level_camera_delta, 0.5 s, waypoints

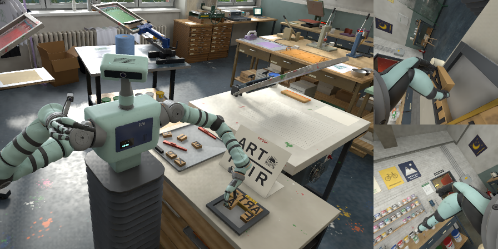R -241 406 639, 93 -3 -38, -36 -35 -86, 81, tips 13 -10 103, 18 89 104, 3 90 105. L 308 1015 1053, 16 94 -30, 68 11 72, 55, tips 13 -7 104, 18 -74 106, 4 -74 105. Base. Camera 1083, 4 49 87, 100 -9 0

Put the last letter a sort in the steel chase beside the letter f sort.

R500500500500500500500 L533510479502513499486t501479497i500512499m499509499 B500500500
